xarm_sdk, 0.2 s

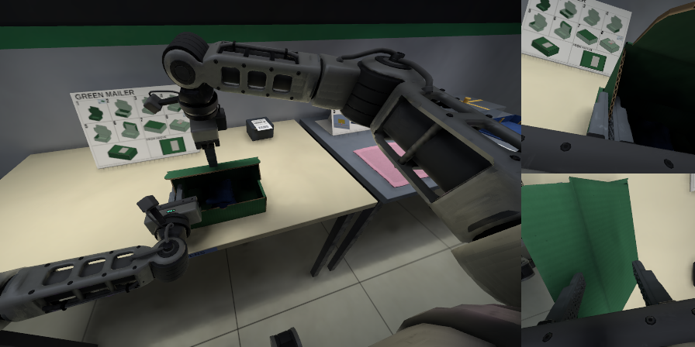R 505 -8 1028, 27 0 -96, 96 -1 27, 63. L 507 104 919, 99 2 -10, 3 -100 4, 3. Base. Camera 119 -24 1277, 72 -21 -66, -28 -96 0
right.set_servo_cartesian([505.2, -7.9, 1027.8, 164.5, -0.2, 89.7])
right.set_gripper_position(484)
left.set_servo_cartesian([506.5, 103.8, 919.4, 158.7, -83.6, 22.7])
left.set_gripper_position(22)
base.move(0.0, 0.0, 0.0)

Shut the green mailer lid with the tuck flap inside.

right.set_servo_cartesian([511.4, -9.1, 994.6, 171.4, -0.2, 89.7])
right.set_gripper_position(436)
left.set_servo_cartesian([507.5, 103.2, 922.7, 158.5, -83.7, 23.4])
left.set_gripper_position(31)
